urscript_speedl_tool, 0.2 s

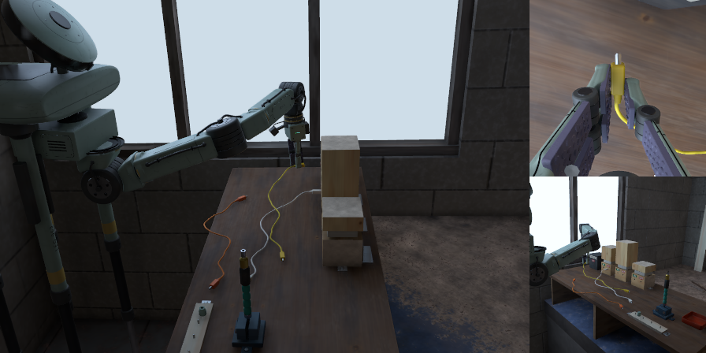R 81 689 1647, 6 100 0, 20 -1 -98, 11. Base. Camera 768, -2 41 91, 100 5 0

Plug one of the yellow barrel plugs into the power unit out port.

speedl(in_tool([0.091, -0.050, 0.048, -0.02, 0.00, 0.70]), a=5)
rq_move(254)
set_base([0.000, 0.000, 0.00])
